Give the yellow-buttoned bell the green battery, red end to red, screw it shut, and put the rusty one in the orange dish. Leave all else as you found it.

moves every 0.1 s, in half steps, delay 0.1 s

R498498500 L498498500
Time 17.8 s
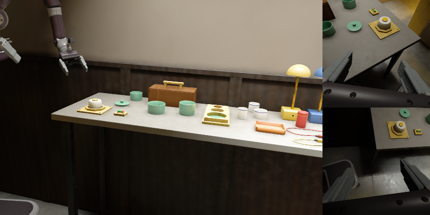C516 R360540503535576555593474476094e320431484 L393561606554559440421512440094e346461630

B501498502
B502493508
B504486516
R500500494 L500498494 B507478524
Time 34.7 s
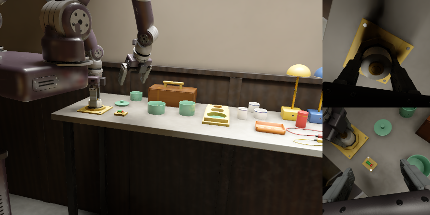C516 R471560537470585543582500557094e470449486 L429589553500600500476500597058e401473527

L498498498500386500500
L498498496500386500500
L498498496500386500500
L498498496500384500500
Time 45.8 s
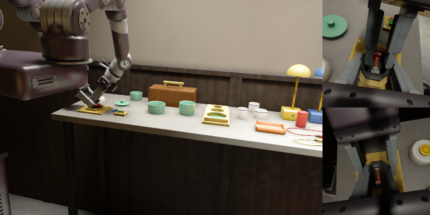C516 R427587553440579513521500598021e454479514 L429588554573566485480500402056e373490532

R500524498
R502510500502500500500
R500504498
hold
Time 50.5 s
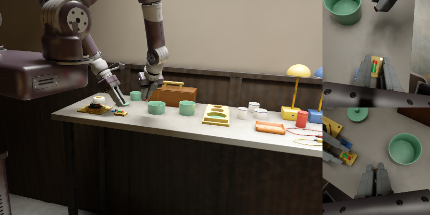C516 R485577535478585548591500542009e482462489 L462586539555582485474500404022e399484522

L498522498
R498498498 L498510500
hold
hold
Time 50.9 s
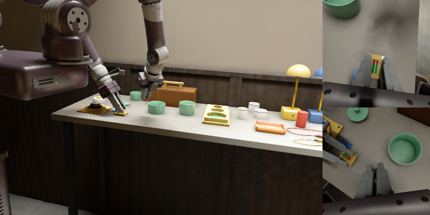C516 R485577535478585548591500542009e482462489 L462591539555582485474500404022e399487522

L498496498500498498478
hold
hold
L496500498
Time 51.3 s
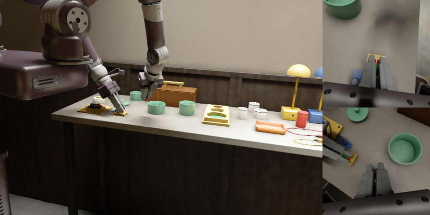C516 R485577535478585548591500542009e482462489 L462590539556582485475500403009e399487522

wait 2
L498476498
L496454500
L484442505
L465448514
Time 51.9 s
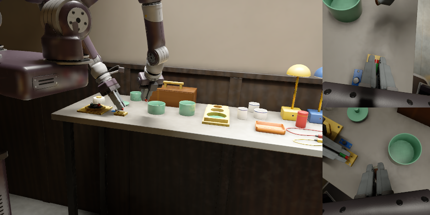C516 R485577535478585548591500542009e482462489 L462585539556582485475500403009e397481521

L437468525500498500500
L412488537500496500500
L396500543500494502500
L394502544500494502500
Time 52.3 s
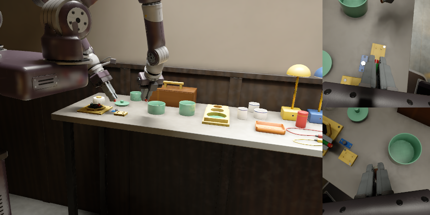C516 R485577535478585548591500542009e482462489 L448579546557581487477500403009e387475524

Re500500502 L412506537e449504519
L435512525500498500500e463510518
L463518514e483514515
L484522505e497518510
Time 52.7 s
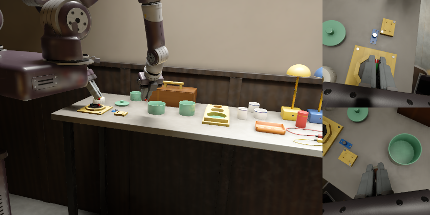C516 R485577535478585548591500542009e482462489 L432581553557581488479500402009e379477528

Re498502502 L496516500e500516502
hold
hold
hold
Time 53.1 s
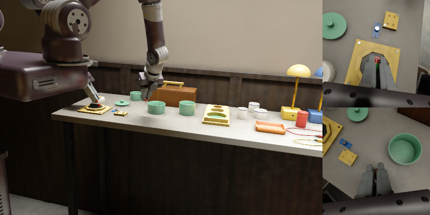C516 R485577535478585548591500542009e482462489 L431584553557582488479500402009e379478528

L500504498500498500500
L500512498
L500518498
L498518498
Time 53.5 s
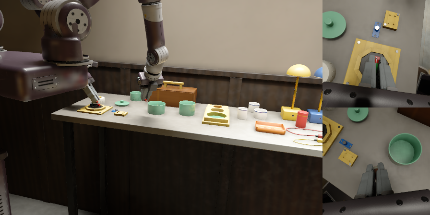C516 R485577535478585548591500542009e482462489 L431586553557582489480500402009e380480529

L498518498
L498518498
L498514498
hold
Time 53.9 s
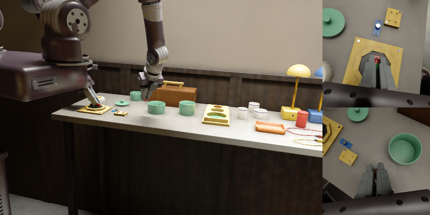C516 R485577535478585548591500542009e482462489 L431588553557581489480500402009e380482529

hold
L498502496500500502500
L498500496500500502512
hold
L498498498
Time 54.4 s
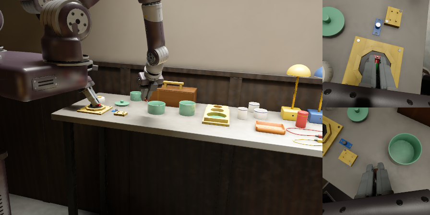C516 R485577535478585548591500542009e482462489 L431589553556582489480500402021e380482529

hold
L498494498
L498480498
L502462498500500500515
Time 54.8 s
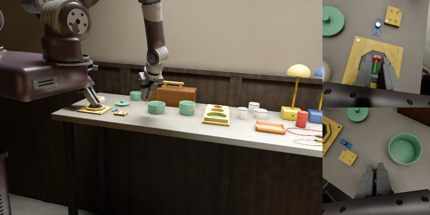C516 R485577535478585548591500542009e482462489 L431588553556582489480500402021e380481529

L516454497
L534462494500502500500
L564484491500506500500
L588506489500508500500
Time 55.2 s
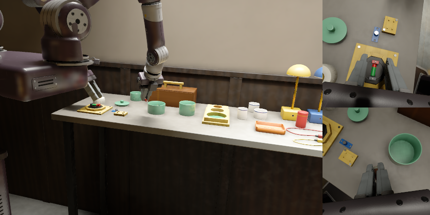C516 R485577535478585548591500542009e482462489 L434581553556582489480500402036e381476527

L593518487500508500500
L581518488500506498500
L550510493
L522502497
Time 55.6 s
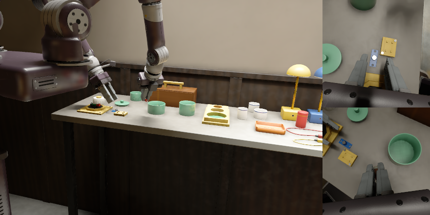C516 R485577535478585548591500542009e482462489 L454584550555582485474500403036e393482527

hold
L500500498
hold
hold
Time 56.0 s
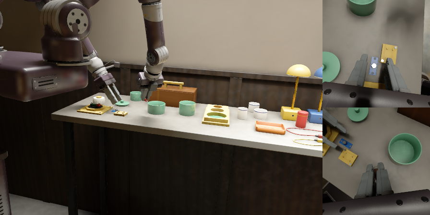C516 R485577535478585548591500542009e482462489 L456584550556582485474500403036e394482527

L500510498500502500490
L502522498
L502534498
L500536498
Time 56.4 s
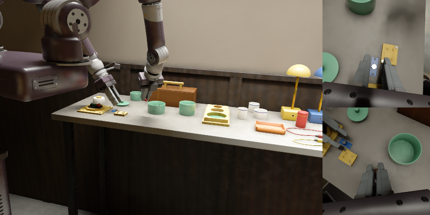C516 R485577535478585548591500542009e482462489 L456586550555582485473500404026e395485528

L498528498
L498516500
hold
hold
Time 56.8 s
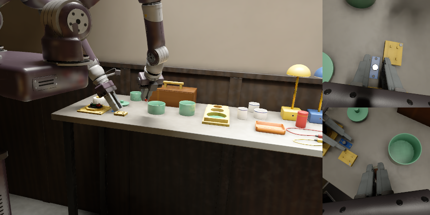C516 R485577535478585548591500542009e482462489 L456593550555582485473500404026e396490529

hold
L498498498500500500474
hold
hold
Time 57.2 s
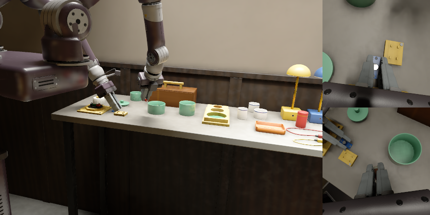C516 R485577535478585548591500542009e482462489 L456593550555582485473500404012e396490529

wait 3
L498470500
L496440500
L482426501500498500500
L462432502
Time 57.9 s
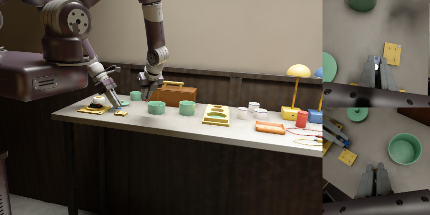C516 R485577535478585548591500542009e482462489 L456587550555582485474500404012e395485528

L430458506500496500500
L406486509498494500500
L402504509498494500500
L414508508500494502500
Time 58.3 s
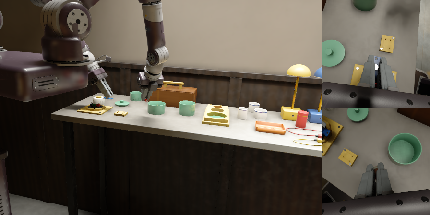C516 R485577535478585548591500542009e482462489 L441578552557581487477500403012e383475527

L444514505500496502500
L472520499
L490516499
L496508500
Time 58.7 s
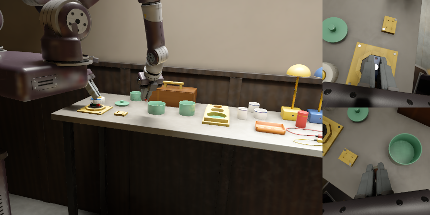C516 R485577535478585548591500542009e482462489 L432582553556582488479500402012e380476528

hold
hold
hold
L498500498
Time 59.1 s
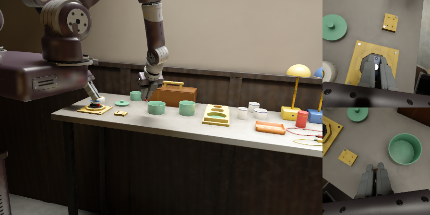C516 R485577535478585548591500542009e482462489 L431582553556582488479500402012e380476529

L498504498
L498508498
L500510498
L500510498
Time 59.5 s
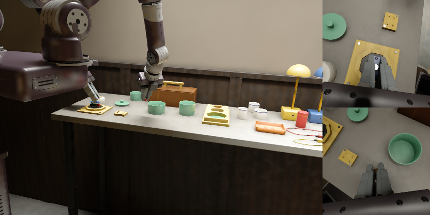C516 R485577535478585548591500542009e482462489 L431584553556582488479500402012e380478529

L498506498
hold
hold
hold
L500500498500500500515
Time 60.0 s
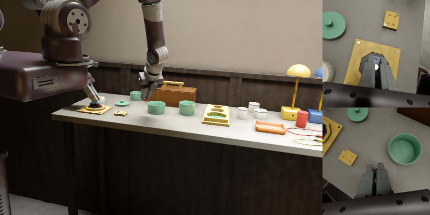C516 R485577535478585548591500542009e482462489 L431585553556582488480500402012e380479529

hold
L498498498
hold
L498490498
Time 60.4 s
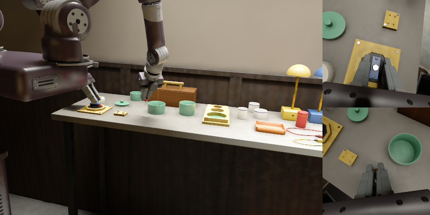C516 R485577535478585548591500542009e482462489 L431585553556582488480500402027e380479529

L498474500
L498462508498494504540
L495462520495486512540
L492476542489472527540
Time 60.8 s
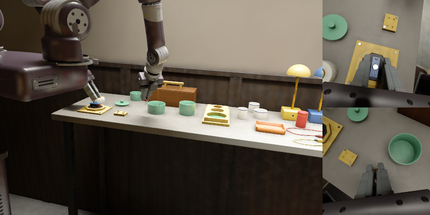C516 R485577535478585548591500542009e482462489 L431581554555582489481499402037e380475528

L489498567484454543524
L486514583485442553500
L485520589489436555500
L485518589495436552500
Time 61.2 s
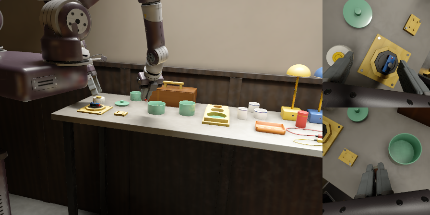C516 R485577535478585548591500542009e482462489 L429580568530595494518488402091e390470538

L486516577500442546500
L487510561506454538500
L490506535505472522500
hold
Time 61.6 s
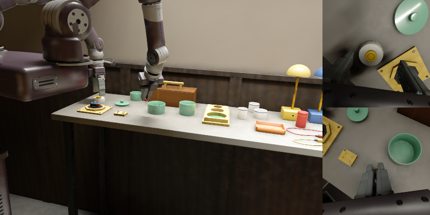C516 R485577535478585548591500542009e482462489 L427583583502600499555499416091e396478543

L496500500502498502500
hold
hold
hold
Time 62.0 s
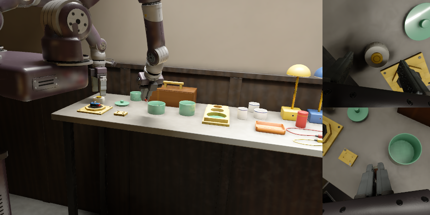C516 R485577535478585548591500542009e482462489 L427583584500600500557500418091e396478543

hold
L498510496500502500486
L498524494
L498538494
L498546498
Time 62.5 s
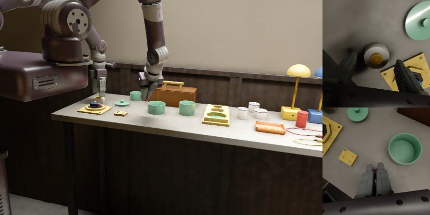C516 R485577535478585548591500542009e482462489 L427586583500600500556500417077e397482543

L498538498
L498522498
L500508498
L500500498500500500500
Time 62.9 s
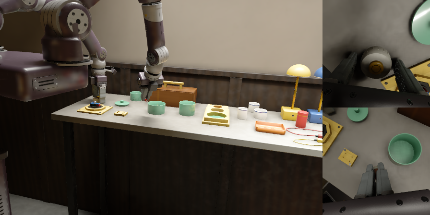C516 R485577535478585548591500542009e482462489 L427593583500600500556500417077e398487544

hold
hold
L498498500500500500460
L498498500500500500460
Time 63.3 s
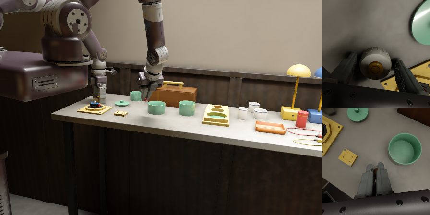C516 R485577535478585548591500542009e482462489 L427593583500600500556500417077e398487544

L498498498500500500460
L498498498500500500490
L498498498500500500490
L498498498500500500490
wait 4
L498492498
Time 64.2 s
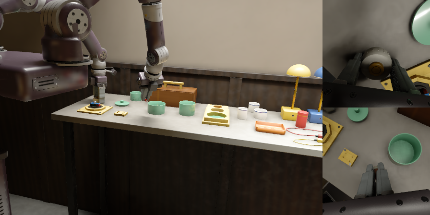C516 R485577535478585548591500542009e482462489 L427593583500600500556500417058e398487544

L498480498
L498462500
L498450496
L501444484
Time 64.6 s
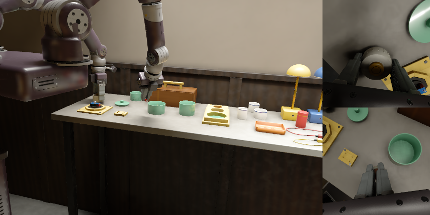C516 R485577535478585548591500542009e482462489 L427587583500600500556500417058e397481543

L502448464500504500500
L504464432500508500500
L507484406498510500500
L508500391498510500500
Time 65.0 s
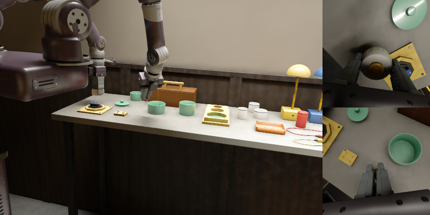C516 R485577535478585548591500542009e482462489 L428580571500600501552501415058e398470536

L509506395498510500500
L506508422
L502504454498504500500
L499502478
